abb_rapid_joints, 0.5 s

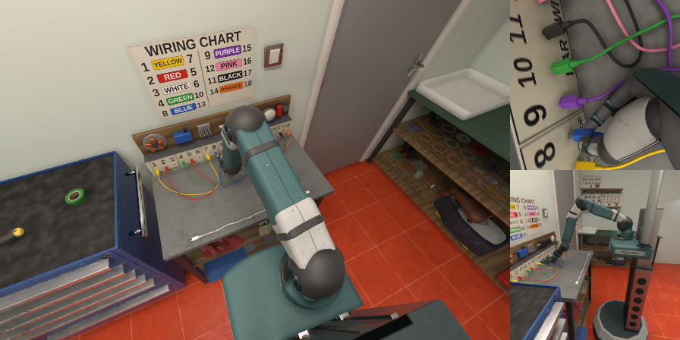R joints -10 60 101 -27 148, 708 114 44, 86 47 -19, 4 -42 -90, 0, tips 13 36 124, 16 57 126, 7 45 62. Torso joints 705. Base. Camera 10 150 828, 57 -19 -80, -32 -95 0
MoveAbsJ [-9.5,60.3,100.6,-26.9,147.9], vmax, fine, tool0;
g_MoveTo 0.0;
Set_thumb [12.9,36.0,123.8];
Set_index [15.9,56.6,125.7];
Set_middle [6.6,45.2,62.3];
Set_torso [704.6];
Set_base [0.0,0.0,0.0];

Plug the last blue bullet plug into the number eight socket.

MoveAbsJ [-9.8,60.2,98.7,-25.1,148.0], vmax, fine, tool0;
Set_thumb [17.9,62.9,111.9];
Set_index [21.8,28.7,111.8];
Set_middle [6.6,45.2,63.2];
